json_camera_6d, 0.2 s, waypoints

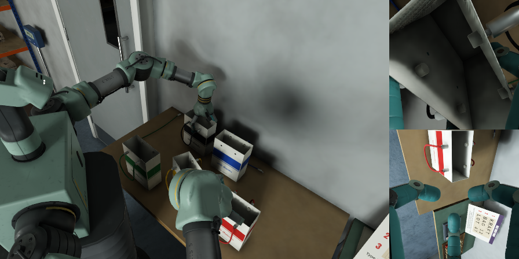R 69 200 648, 28 38 88, 88 -46 -8, 40, tips 0 -28 132, 24 14 132, -24 14 132. L 34 -19 1209, -6 73 68, -72 44 -54, 77, tips 0 55 147, 34 -26 146, -35 -23 147. Base. Camera 1801, 6 -73 -68
{"right": {"position": [0.069, 0.200, 0.648], "rotation": [-0.376, -0.803, 0.462, 0.883, -0.462, -0.085], "gripper": 0.040, "thumb": [0.000, -0.028, 0.132], "index": [0.024, 0.014, 0.132], "middle": [-0.024, 0.014, 0.132]}, "left": {"position": [0.034, -0.019, 1.209], "rotation": [0.689, 0.521, -0.503, -0.722, 0.437, -0.536], "gripper": 0.077, "thumb": [0.000, 0.055, 0.147], "index": [0.034, -0.026, 0.146], "middle": [-0.035, -0.023, 0.147]}, "base": [0.000, 0.000, 0.000]}

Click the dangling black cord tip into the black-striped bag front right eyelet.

{"right": {"position": [0.069, 0.200, 0.648], "rotation": [-0.375, -0.803, 0.462, 0.883, -0.461, -0.084], "gripper": 0.040, "thumb": [0.000, -0.028, 0.133], "index": [0.024, 0.014, 0.132], "middle": [-0.025, 0.014, 0.132]}, "left": {"position": [0.034, -0.020, 1.209], "rotation": [0.689, 0.521, -0.503, -0.722, 0.437, -0.537], "gripper": 0.130, "thumb": [0.000, 0.076, 0.146], "index": [0.064, -0.037, 0.146], "middle": [-0.064, -0.037, 0.146]}, "base": [0.000, 0.000, 0.000]}
